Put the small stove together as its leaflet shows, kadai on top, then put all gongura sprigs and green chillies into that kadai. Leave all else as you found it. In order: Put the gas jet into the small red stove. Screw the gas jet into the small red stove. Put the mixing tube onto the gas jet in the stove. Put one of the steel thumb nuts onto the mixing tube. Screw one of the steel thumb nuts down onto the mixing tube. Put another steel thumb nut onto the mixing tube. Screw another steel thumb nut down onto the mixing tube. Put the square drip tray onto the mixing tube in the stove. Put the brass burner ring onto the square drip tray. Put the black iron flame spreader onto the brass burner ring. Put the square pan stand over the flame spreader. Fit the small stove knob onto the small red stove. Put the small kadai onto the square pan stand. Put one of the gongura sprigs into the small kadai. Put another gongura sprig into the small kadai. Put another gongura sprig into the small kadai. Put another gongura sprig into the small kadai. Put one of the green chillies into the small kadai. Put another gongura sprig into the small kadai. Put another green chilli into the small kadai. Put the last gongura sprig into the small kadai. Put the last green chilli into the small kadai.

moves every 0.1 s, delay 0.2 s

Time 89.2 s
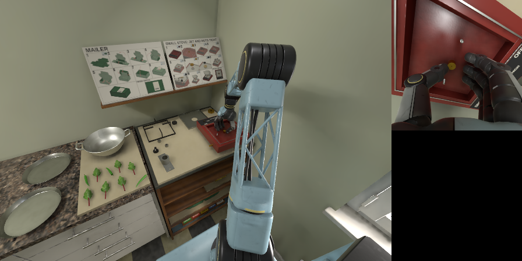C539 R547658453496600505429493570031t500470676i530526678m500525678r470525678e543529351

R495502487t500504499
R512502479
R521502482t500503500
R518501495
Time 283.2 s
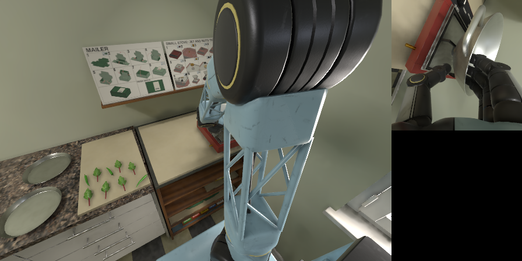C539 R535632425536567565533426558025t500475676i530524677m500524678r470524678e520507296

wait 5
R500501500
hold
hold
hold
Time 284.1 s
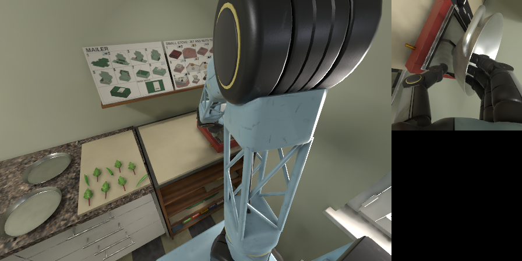C539 R535632425536567565533426558040t500467676i530530678m500530678r470530678e520507296

R496484492t500498500i500502500m500502500r500502500
R491469484t500495500i500505500m500505500r500505500
R490462479
R491468483
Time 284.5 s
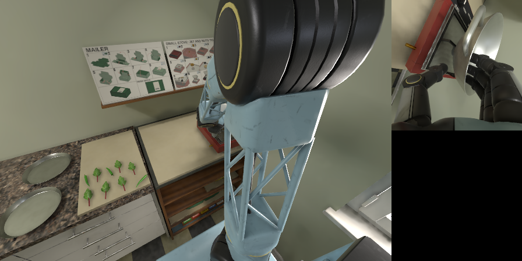C539 R535632425536567565533426558040t500467676i530530678m500531678r470530678e522506294

R493481491
hold
hold
hold
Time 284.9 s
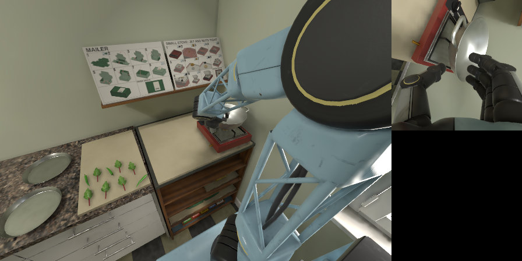C539 R531617418536567565533425558049t500463676i530535678m500535678r470535678e537505283

Ri500501500r500501500
Rt500492503i500513502m500508502r500512502
Rt500474506i500537503m500526505r500537503
Rt500456503i500570490m500541502r500561495
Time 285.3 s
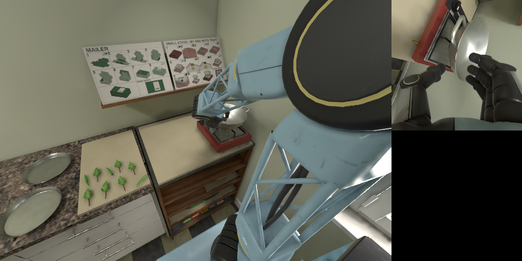C539 R530617418536567565533426558049t500462676i530535678m500535678r470535678e537505283

Rt500454497i500565483m500540498r500569481
Rt500470495i500542482m500530495r500543483
Rt500485496
Rt500491497i500513490r500512491
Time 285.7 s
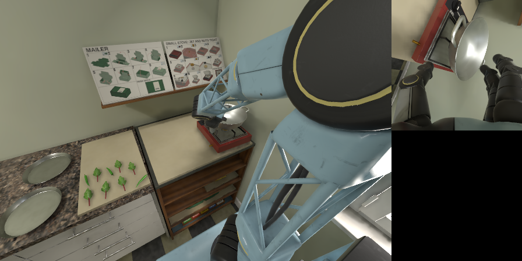C539 R530617418536567565533426558113t500432682i530590678m500568683r470585679e537505283

Rt500495498r500511491
R498500499t500499499m500499500
R488504494499501502500t500505500m500495500r500503497
R477508489497502504500t500508500m500492500
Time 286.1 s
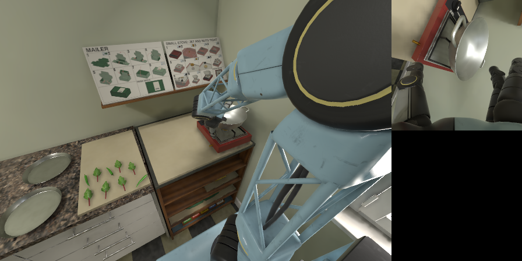C539 R530617418536567565533426558152t500408676i530623659m500590678r470622660e537505283

R469511485496502505500t500510499m500490499
R467513484496503505500t500510499m500490499
R467513483496503505500t500509499m500490499
R466513484495503505500t500507500m500490500
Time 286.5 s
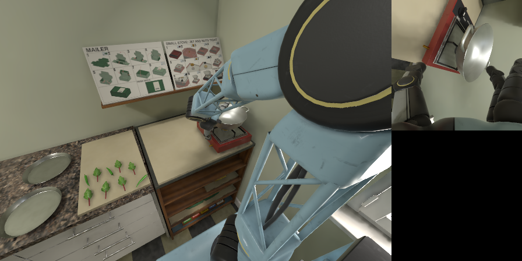C539 R522620413535570562537429560141t500416676i530624657m500581678r470624657e536505283

R466513484495503505500t500506500m500490500
R467513484495503505500t500507500m500490500
R467513484495503505500t500507499m500489500
R466513484495503505500t500508499m500489500
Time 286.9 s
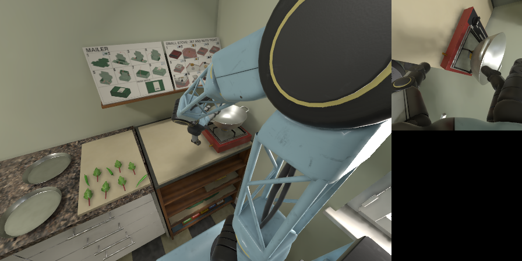C539 R508625406532576556545435562119t500426676i530624657m500568678r470625657e531505285

R466513484496503505500t500508500m500489501
R466513484496503505500t500508500m500489500
R467512483495503505500t500509500m500489495
R467513484495503505500t500509500m500488489
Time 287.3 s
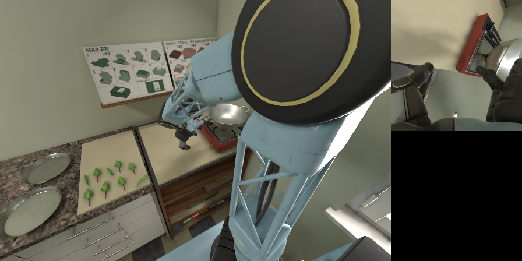C539 R496630400530581551551441563099t500433676i530624657m500556678r470625657e525505288

R467513484495503505500t500509500m500489486
R467513484495503505500t500509500m500490487
R467513484495503505500t500509497m500491493e480503502
R467513484495503505500t500510492m500491497e479503502
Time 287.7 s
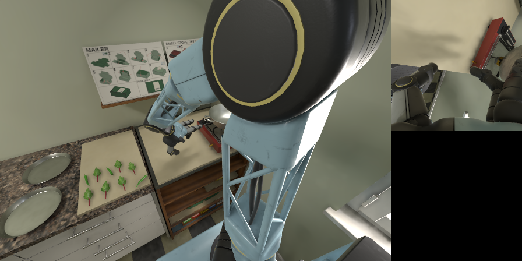C539 R480636392526586544559450564071t500444676i530624657m500538668r470625657e518506290

R464513483495503505500t500511487m500490499e478503503
R465513483495504505500t500511485m500494499e479504504
R467513484495504505500t500510490m500495500
R467512484495504505500t500509495m500497500
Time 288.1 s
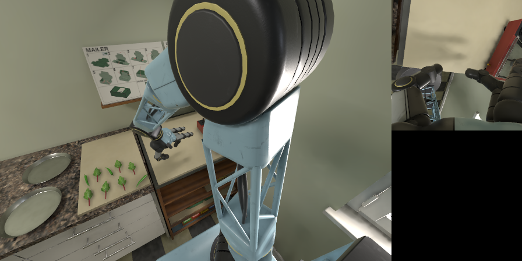C539 R466642385523590537565458564046t500457669i530624657m500527660r470625657e510507291

R467513484495503504500t500507498
R467513484495503504500t500506500
R467513484495503505500t500505501m500499500
R468513484495504505500t500505501
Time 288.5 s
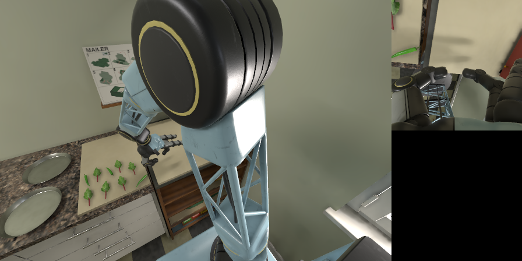C539 R454647379519593530570465562031t500468658i530624657m500522660r470625657e501509293

R467513484495504504500t500505500
R467513484495504504500t500502499i500499500m500496499r500499502
R466513484494503504500i500500499m500499500r500501500
R468512484494503504500t500501499i500501499m500498499r500499501
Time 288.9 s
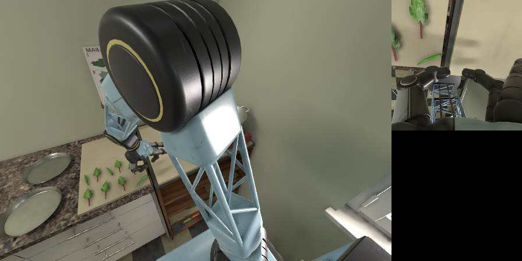C539 R438653371515596522576474560023t500475658i530624657m500521660r470625657e492512295

R467513484495504504500t500501500m500502500r500499500
R467513484495504504500r500500499
R467513483495504504500m500502501r500501499
R467512484495504504500
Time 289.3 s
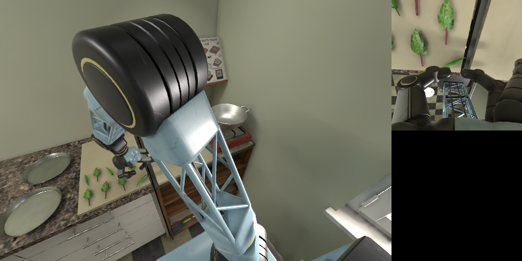C539 R424659364512598514580482557020t500476657i530625656m500519659r470624658e483516297

R470512485495503504500
R473511488495503503500
R484506493
hold
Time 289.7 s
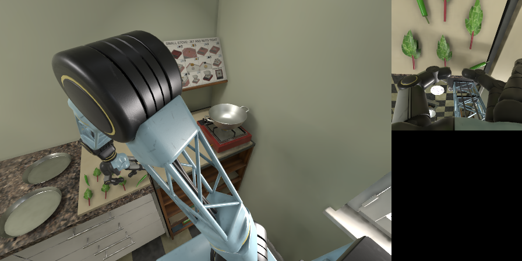C539 R410664357508599507584490554021t500476658i530625657m500521660r470625657e475520299

hold
hold
hold
hold
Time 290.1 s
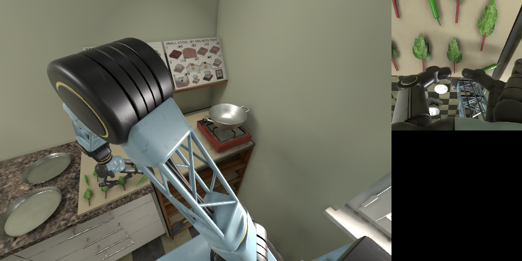C539 R406665355507600504585492552021t500476658i530625657m500521660r470625657e472522300

R502508497500499501500
R502517495500497501500
R502518496
R501514498
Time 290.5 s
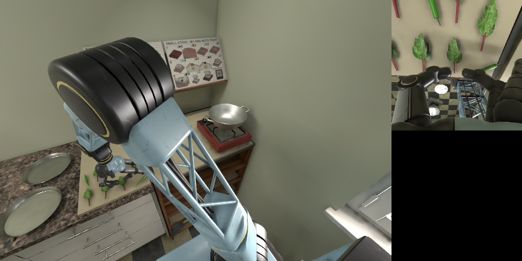C539 R406667354506600504585493553021t500476658i530625657m500521660r470625657e472522300

R501512499500499500500
R500512499
R500507500
hold
